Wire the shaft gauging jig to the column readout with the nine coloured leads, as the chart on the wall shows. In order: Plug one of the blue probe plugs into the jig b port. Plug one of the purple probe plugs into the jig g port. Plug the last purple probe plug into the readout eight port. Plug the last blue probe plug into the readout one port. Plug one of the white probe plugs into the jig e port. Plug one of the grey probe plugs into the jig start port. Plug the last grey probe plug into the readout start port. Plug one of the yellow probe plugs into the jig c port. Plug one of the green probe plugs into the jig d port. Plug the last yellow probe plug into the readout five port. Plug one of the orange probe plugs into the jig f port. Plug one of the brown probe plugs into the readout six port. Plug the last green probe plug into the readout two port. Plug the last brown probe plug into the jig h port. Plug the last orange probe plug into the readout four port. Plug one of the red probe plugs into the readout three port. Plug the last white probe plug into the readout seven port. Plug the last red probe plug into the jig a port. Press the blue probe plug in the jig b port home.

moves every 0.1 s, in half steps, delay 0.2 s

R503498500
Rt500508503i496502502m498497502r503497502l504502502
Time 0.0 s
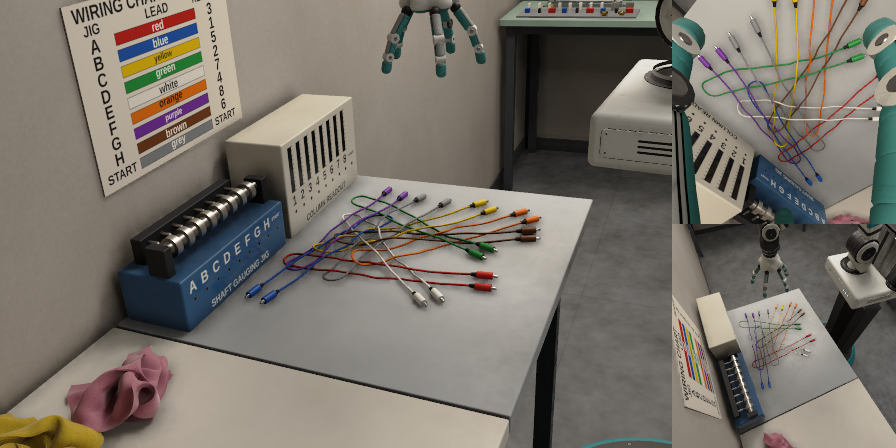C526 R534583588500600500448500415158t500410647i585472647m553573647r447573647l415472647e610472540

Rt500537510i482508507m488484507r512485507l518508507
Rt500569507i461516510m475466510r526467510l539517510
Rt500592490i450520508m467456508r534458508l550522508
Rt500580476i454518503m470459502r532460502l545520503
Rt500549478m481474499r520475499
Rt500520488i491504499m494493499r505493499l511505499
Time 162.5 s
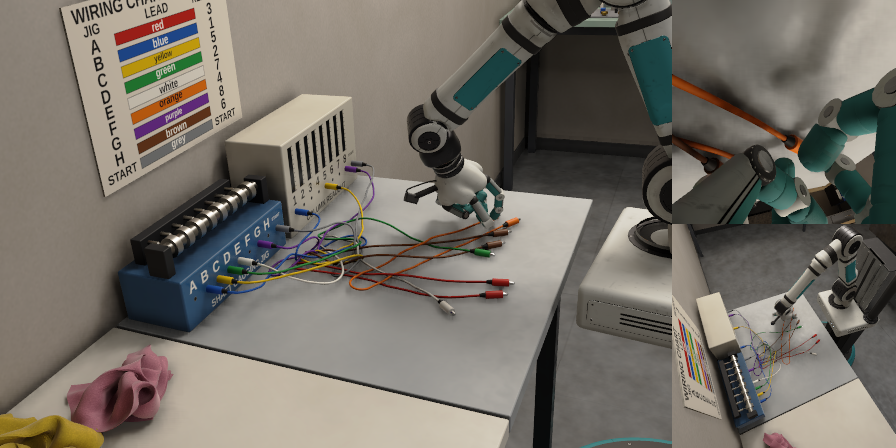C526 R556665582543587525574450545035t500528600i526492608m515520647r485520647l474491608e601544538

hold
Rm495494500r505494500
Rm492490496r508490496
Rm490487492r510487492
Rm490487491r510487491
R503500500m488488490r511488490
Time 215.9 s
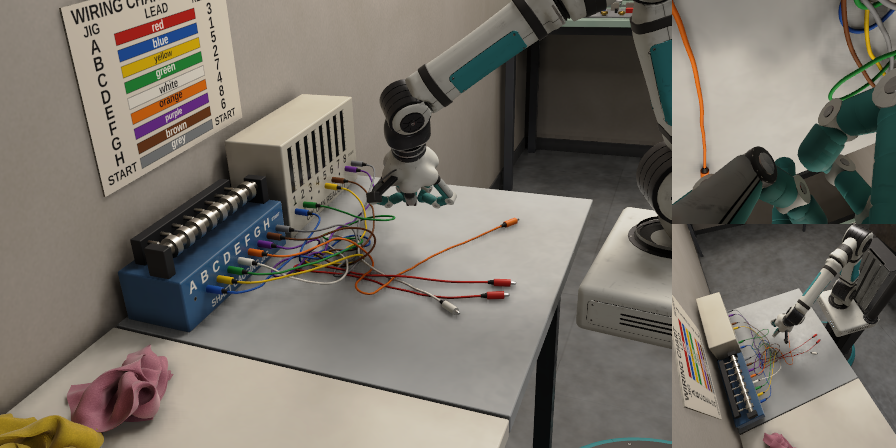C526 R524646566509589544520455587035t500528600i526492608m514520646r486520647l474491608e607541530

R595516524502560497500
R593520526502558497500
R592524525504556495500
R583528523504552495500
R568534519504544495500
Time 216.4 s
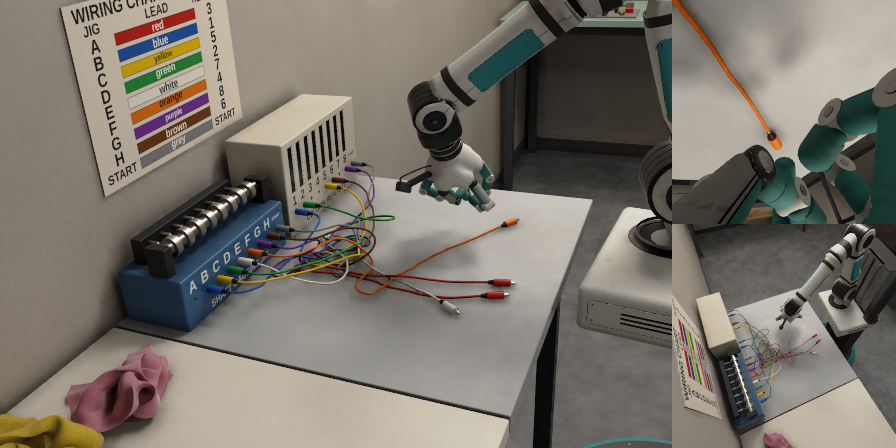C526 R550651572532589533562454563035t500528600i526492608m514520646r486520647l474491608e613540531

R547538514504524495500
R526536505501508496500
R512520501
hold
hold
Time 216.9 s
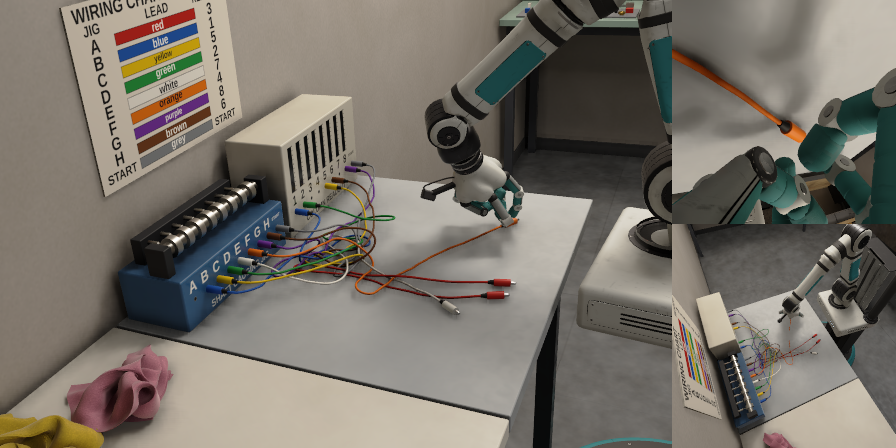C526 R564660575544586525575450544035t500528600i526492608m514520646r486520647l474491608e610541534

R503512502502498501500
R503524502
R502524501
R502516501
hold
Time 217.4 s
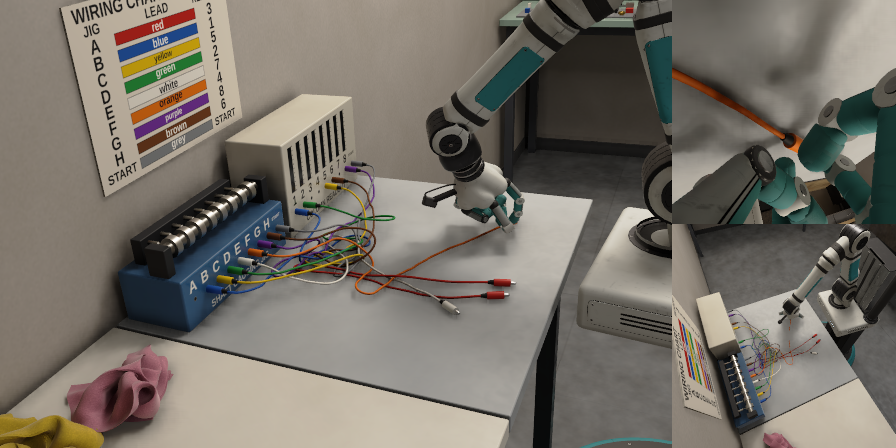C526 R564664575543586526574450544035t500528600i526492608m514520646r486520647l474491608e609541534

R503502500
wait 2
R502498501
Rm495493500r505493500
Rm491487493r509487492
Rm490486491r510486491
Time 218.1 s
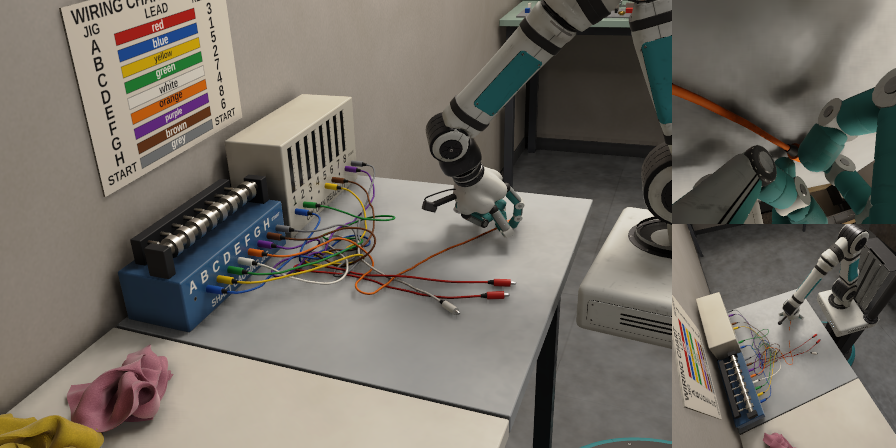C526 R564666575543586526574450544034t500528600i526492608m514519646r486519647l474491608e607541535

Rm490487491r510487491
Rm487490490r513490490
Rm484493490r516493490
Rm482495490r518495490
Rm482497491r517498491
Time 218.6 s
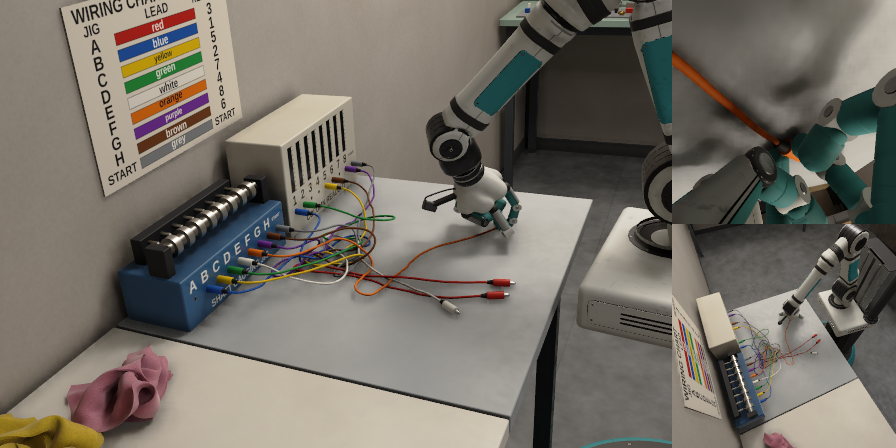C526 R564665575543586526574450544019t500528600i526492608m511505640r489505641l474491608e607541535

hold
hold
R499474502499498502500
R492446504498492503500
R482428507495476506500
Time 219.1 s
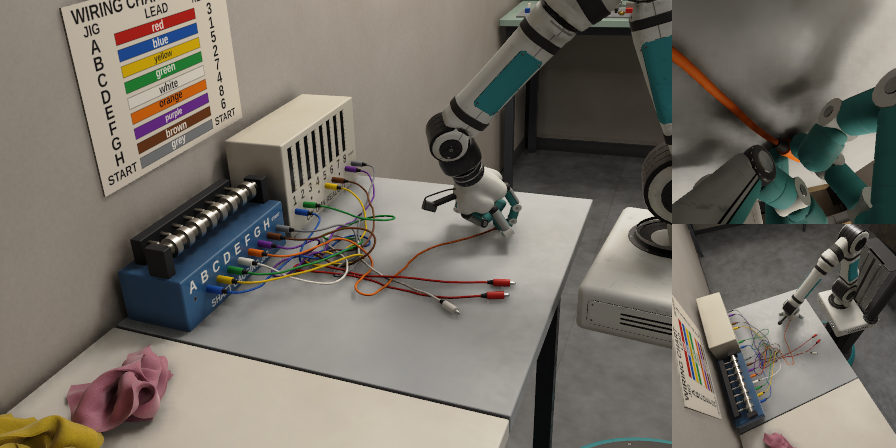C526 R564664575543587526574450545018t500528600i526492608m511505640r489505640l474491608e609541534

R471422508494460508500
R460426510495450506500
R452438514495446506500
R448450516495446504500
R445456519496446502500
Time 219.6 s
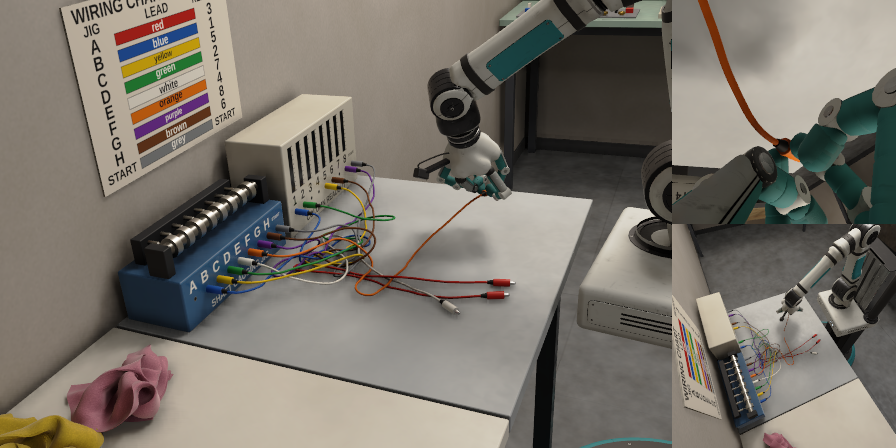C526 R556646577528590534559456568018t500528600i526492608m511505640r489505640l474491608e621539530

R444466520496444502500
R442472523496444502500
R439478524496444502500
R439484524499442502500
R439490527502442501500
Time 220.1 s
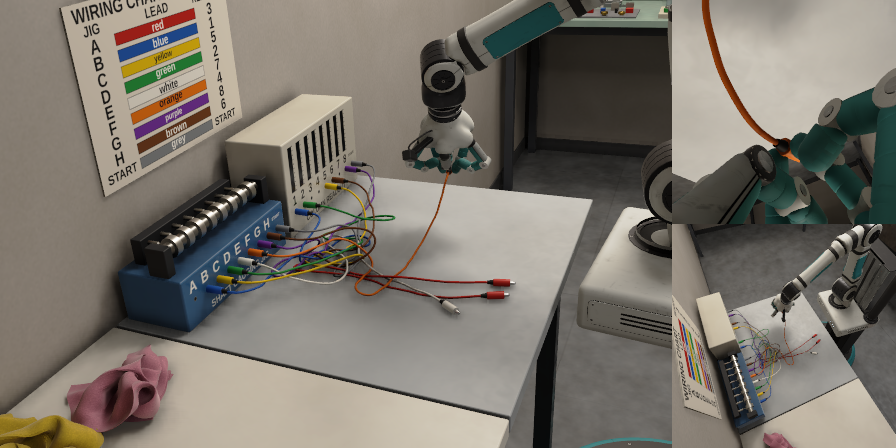C526 R539637583507592539517461590018t500528600i526492608m511505640r489505640l474491608e624539529

R438496528502444501500
R438500528502444501500
R437506530503444502500
R437512530503444502500
R436516531505444504500
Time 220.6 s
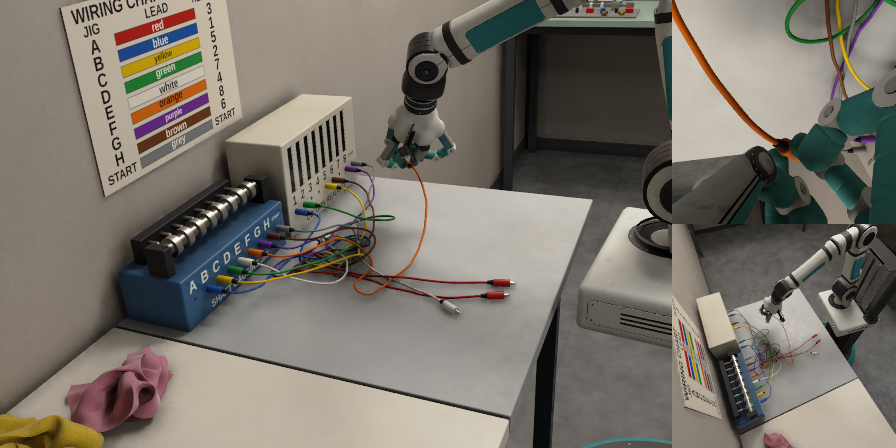C526 R519636591484592537464460584018t500528600i526492608m511505640r489505640l474491608e616539533

R437524533505444506500
R437530533505446506500
R437536533507448508500
R440540532506452509500
R444544530504460511500
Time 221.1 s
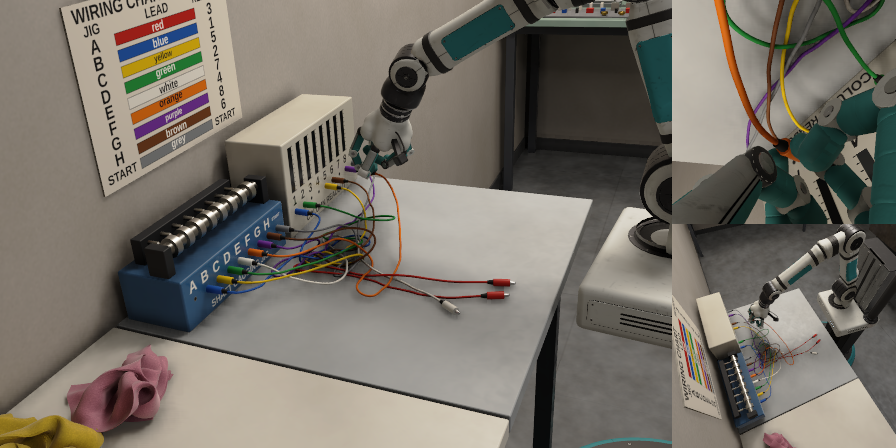C526 R502642598466589529431455558018t500528600i526492608m511505640r489505640l474491608e607542538

R448548528504468511500
R459542521504482508500
R472530514
R486514505500498503500
R497504500
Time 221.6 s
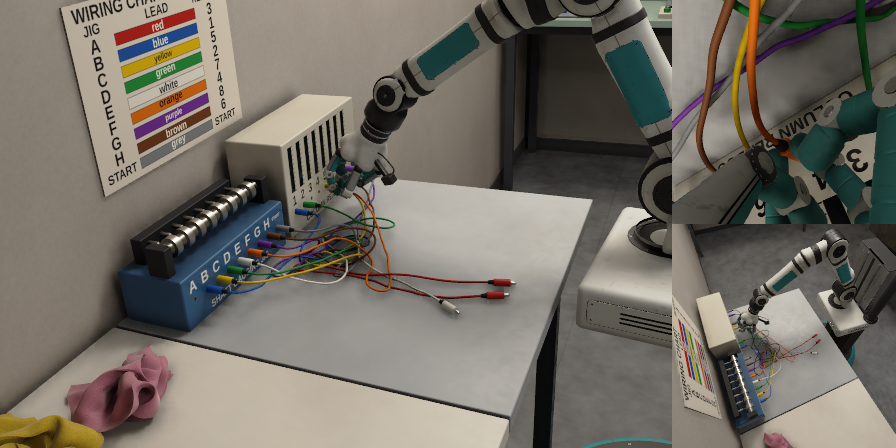C526 R487654606452585521422448534018t500528600i526492608m511505640r489505640l474491608e593549549

R503498500500500503500
hold
hold
R497498500500504500500
R493496502500506497500
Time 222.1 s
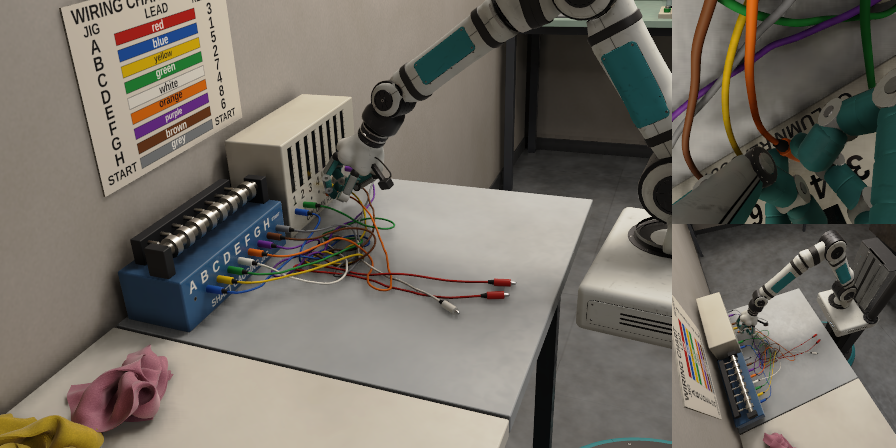C526 R486655606451585521422447534018t500528600i526492608m511505640r489505640l474491608e592549549

R493496502
R495498504
R496498505
R496498505499500502500
R494496505494500511500
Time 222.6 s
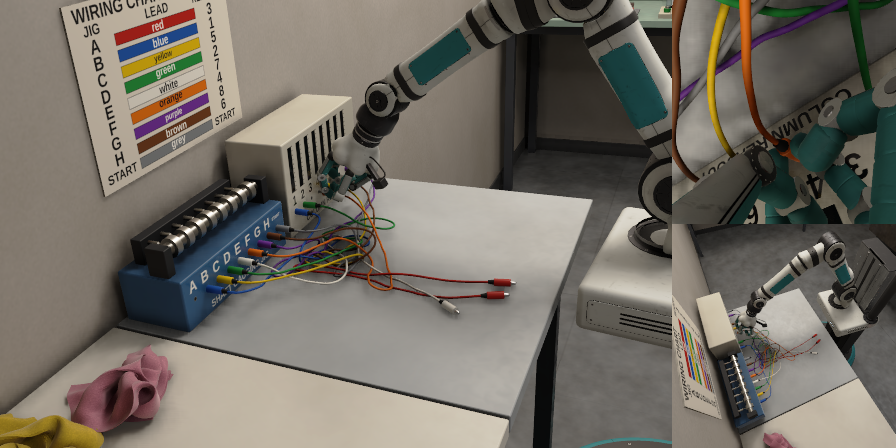C526 R484655606453586522422448536018t500528600i526492608m511505640r489505640l474491608e591550549

R490496507490502520500
R487496510487502523500
R486496512486502522500
R487496510500502513500
R491496508517500501500
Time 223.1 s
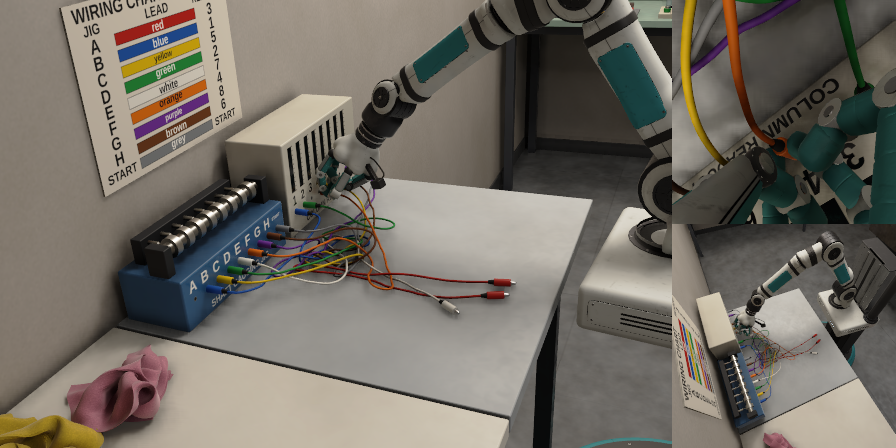C526 R481655607441580515431441542017t500528600i526492608m510500637r489500637l474491608e591551552

R490496503524500495500
R490496503524500495500
R492496504521500496500
R492496504518500496500
R489496504518500496500
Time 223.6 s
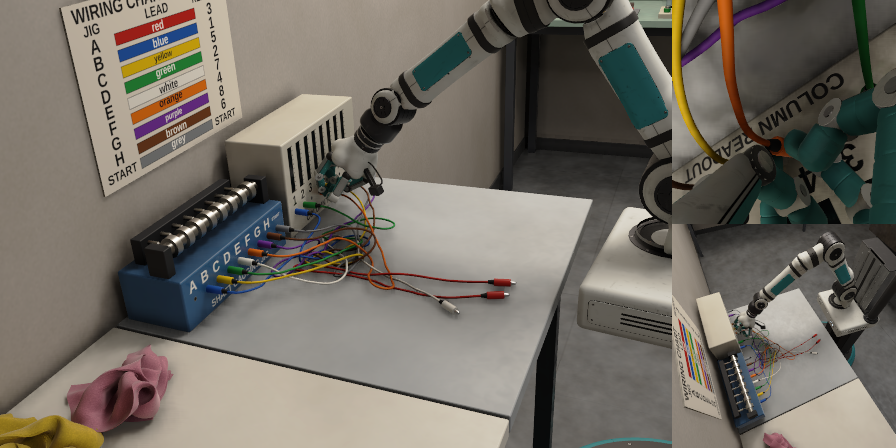C526 R481655608444578528429437531017t500528600i526492608m510498636r489499636l474491608e590550549

R489496504518500496500
R489496504518500496500
R489496504
R491496506498500503500
R494496505490500507500
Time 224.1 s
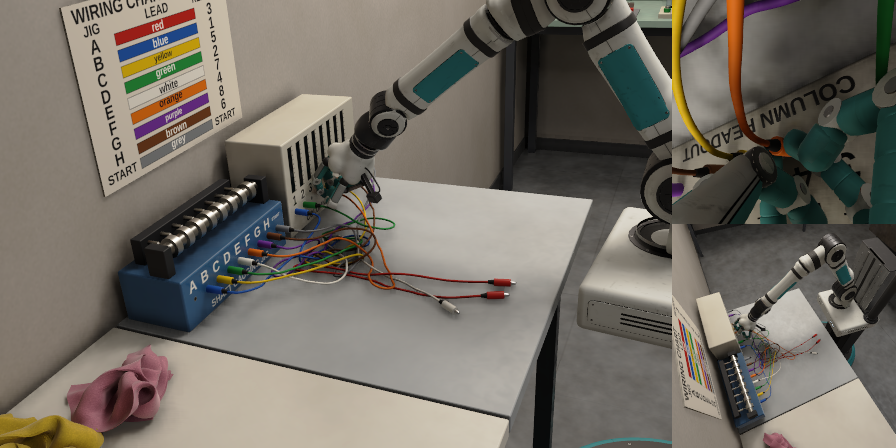C526 R480655608447576539426437523017t500528600i526492608m510498636r489499636l474491608e589550547

R492496507486500509500
R491496508486500509500
R491496508486500509500
R491496508488498509500
hold
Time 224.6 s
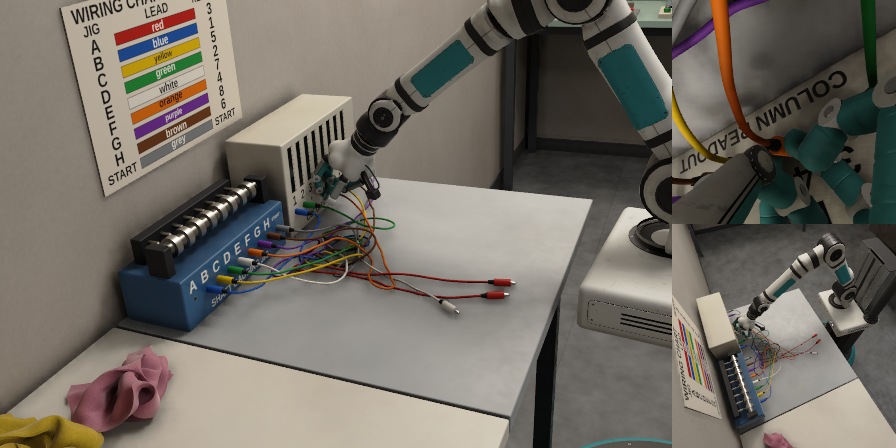C526 R479655609443577530430436531017t500528600i526492608m511497635r489498635l474491608e589551549

R500496503r517506497
R514498495
R518498493
hold
R506496499
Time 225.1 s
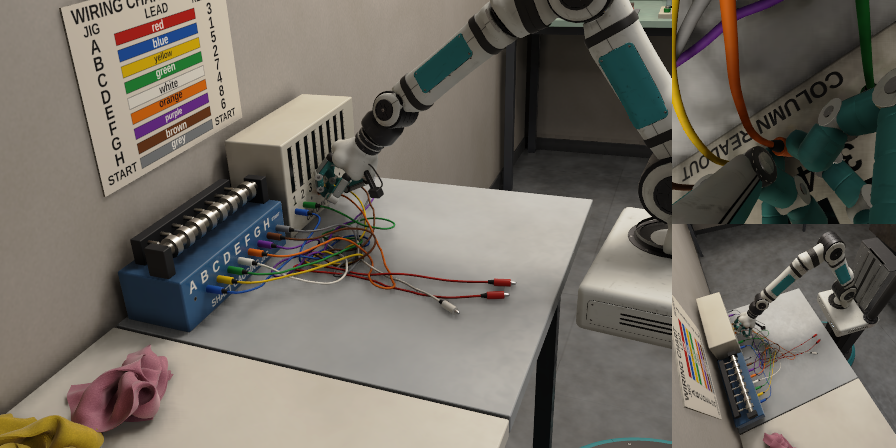C526 R481655608441576527431435532017t500528600i526492608m511502638r489502638l474491608e591550549

hold
Rm485499494r514500494
Rm504507500r496507500
Rm502508500r498509500
Rm501509500r499510500
Rm501509499r498508500
Rm505512505r495510505
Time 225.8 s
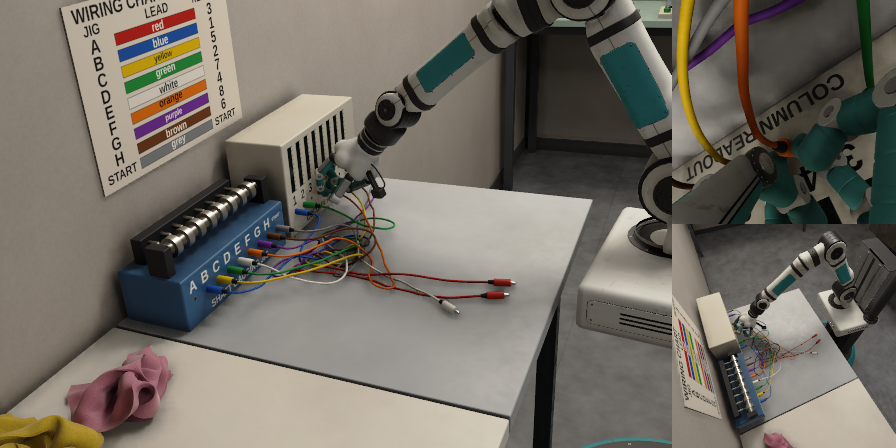C526 R481654608441576527431435532023t500528600i526492608m512509639r487510639l474491608e592549549

Rm503507505r498505505
Rm500502504r501501503
Rm498498502r504499502
Rm496497502r506499502
Rm496497502r506500502
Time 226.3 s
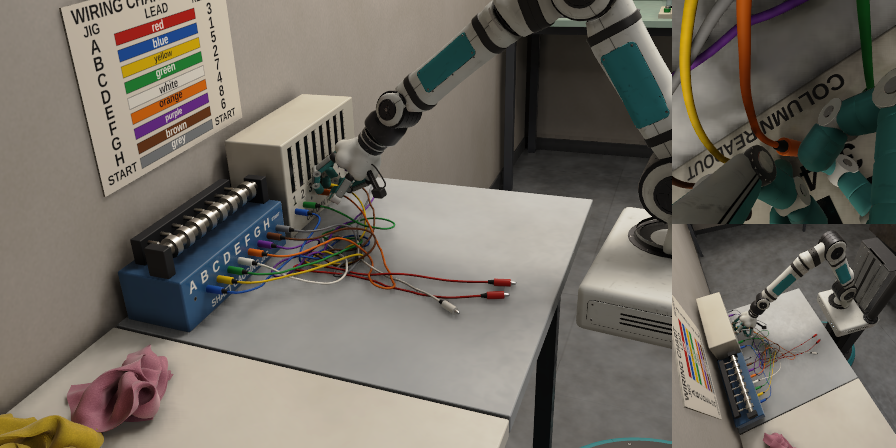C526 R482655608441576527431435532034t500528600i526492608m515518643r485517643l474491608e592549549

Rm500502503r504502503
Rm503503501r498506504
Rr493509504
R503496500r491508502
R512482494496496495500r491504499
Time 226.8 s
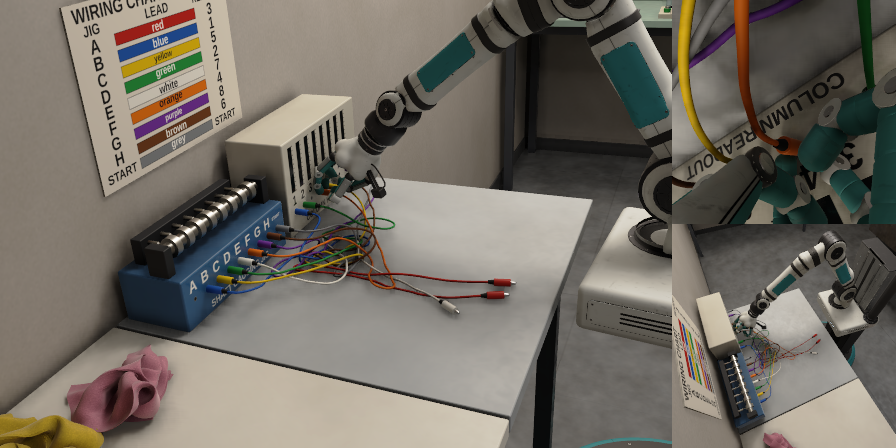C526 R482655608441576527431435532031t500528600i526492608m513518646r489518647l474491608e592549549

R528466486496490489500r491504499
R543462477497478485500r496501498
R552470472495464484500r503499500
R556476467493452482500r506498500
R559480462495444481500
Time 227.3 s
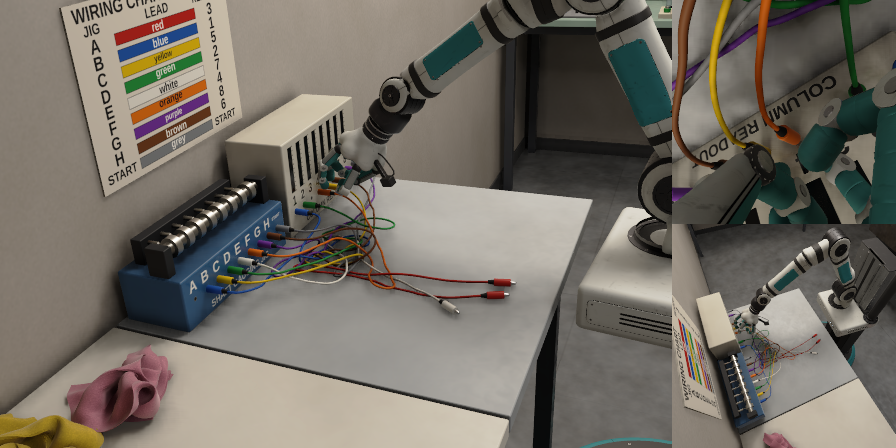C526 R488649603445581519422442525039t500528600i526492608m515519646r479522646l474491608e599546546

R562482459499440482500m499500500
R562486455501438483500r502499500
R561490453502438484500
R558494451504436485500
R556496450504436485500
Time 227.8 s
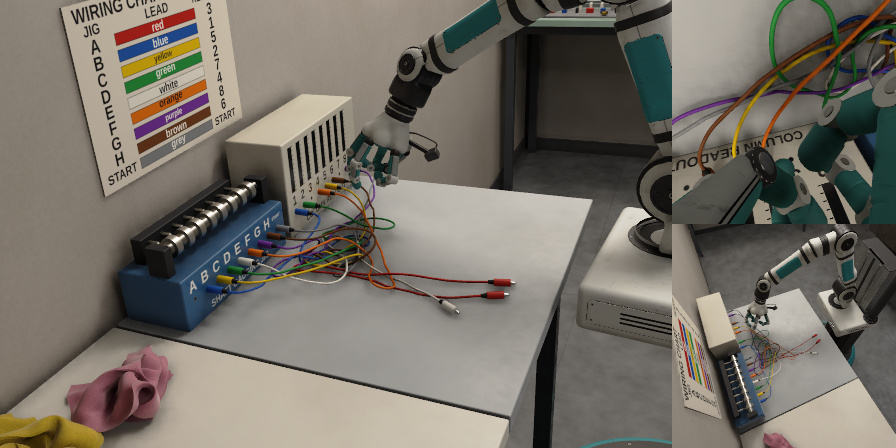C526 R502645593455589493412455486035t500528600i526492608m514519646r485520646l474491608e605543544

R553496450505436486500
R552496449507436490500
R551498446506436492500
R550500445505436494500
R545502444506436495500
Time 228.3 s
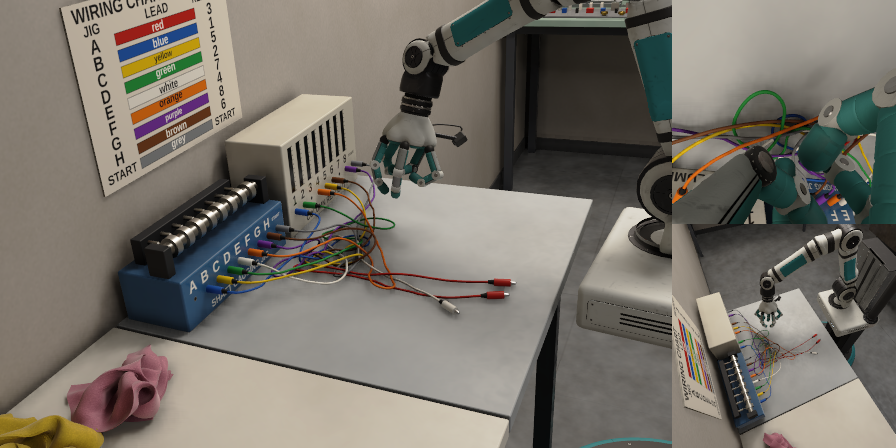C526 R518644577477594477435467431035t500528600i526492608m514519646r486520646l474491608e610541540

R544502446505436496500
R543502444504434498500
R540504445501434498500
R538504444501436498500
R537506442500436500500
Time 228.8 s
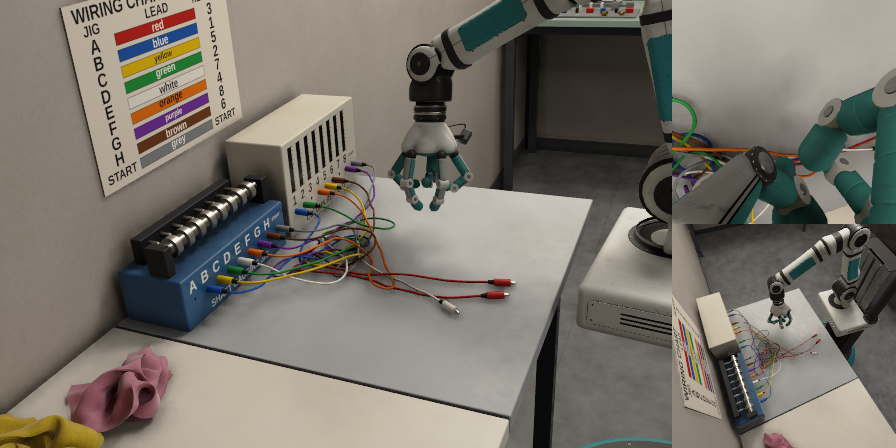C526 R531645562496596474487473405035t500528600i526492608m514519646r486520646l474491608e614540535

R534506443500436500500
R531508443498436499500
R531508443497436498500
R528510443495436496500
R525512444494436495500
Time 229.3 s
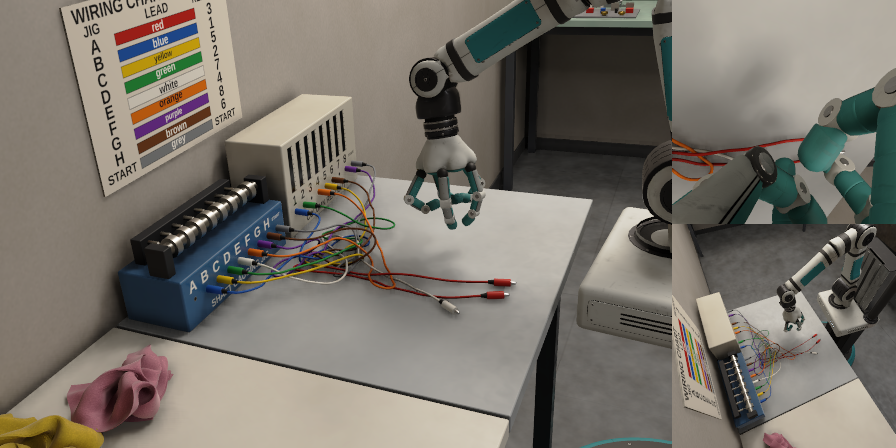C526 R540647546512596476544473414035t500528600i526492608m514519646r486520646l474491608e617539531

R524516445494436495500
R523518447495436494500
R518522451493438492500
R511526456494444491500
R508530466496458492500
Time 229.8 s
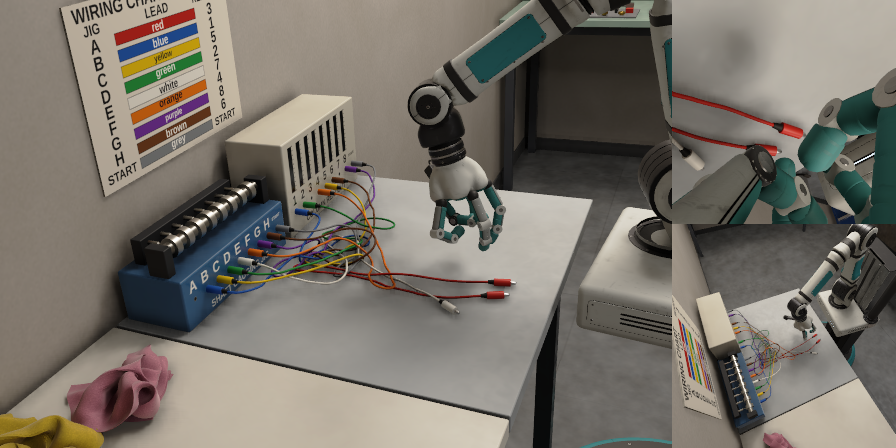C526 R546652531530594485583467456035t500528600i526492608m514519646r486520646l474491608e613540529

R504536478496478492500
R503532490498494493500
R501516498
hold
hold
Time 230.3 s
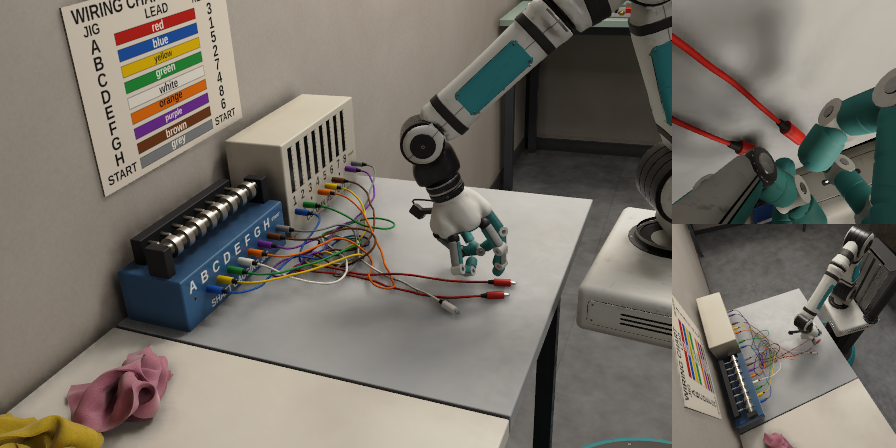C526 R548660524540591491589459480035t500528600i526492608m514519646r486520646l474491608e604542528

R503500500
R503504500
R503514500500502500500
R503520500
R502520501
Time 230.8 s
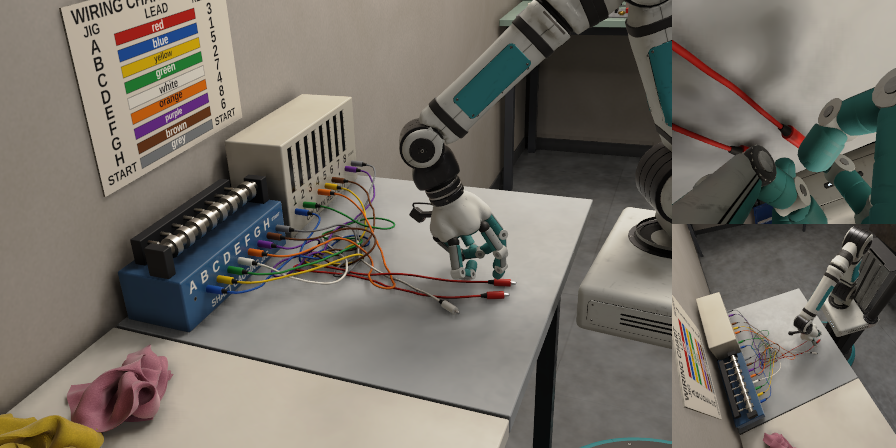C526 R548661524540591491589459479035t500528600i526492608m514519646r486520646l474491608e604542528

R502514501499502502500
hold
R502500501500500500500
hold
hold
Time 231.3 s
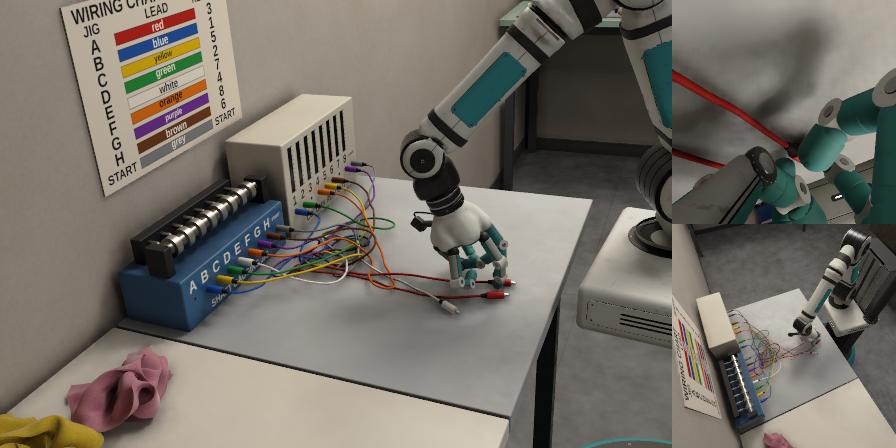C526 R548665524539591490589459478035t500528600i526492608m514519646r486520646l474491608e601543528

Rm495493500r505493500
R503498500m490487491r509487492
Rm490487491r510486491
Rm490487491r510487491
Rm487490490r513490490
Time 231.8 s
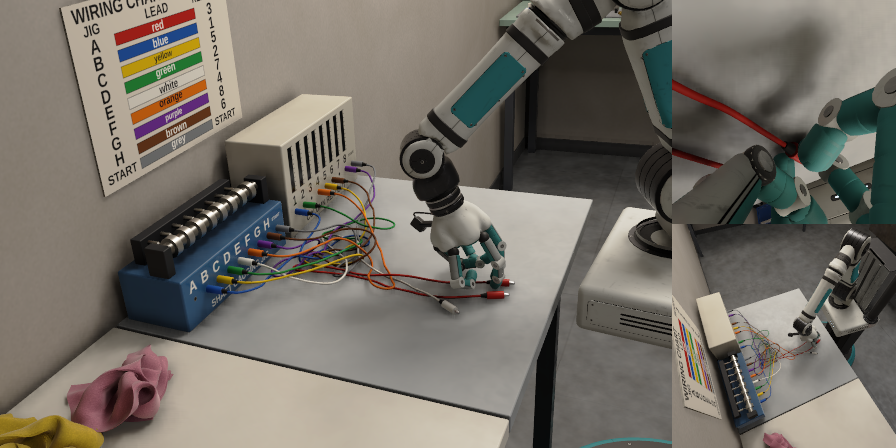C526 R548665524540591490589459478023t500528600i526492608m511510642r488511643l474491608e601543528

Rm484493489r516493490
Rm483496490r518496490
Rm483499492r518498491
hold
hold
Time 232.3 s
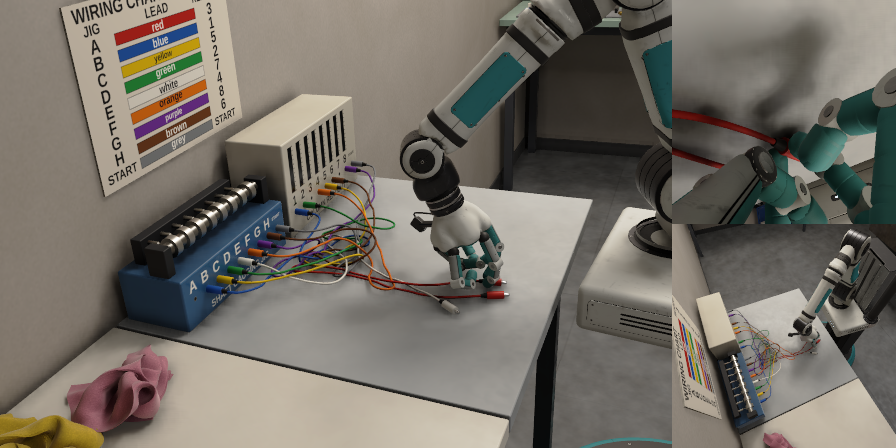C526 R548665524540591490589459478018t500528600i526492608m511504639r489505640l474491608e601543528

R499474504500504503500
R494450511501510508500
R490436523503526512500
R484436533504544511500
R480442540504554511500
R476450542506558509500
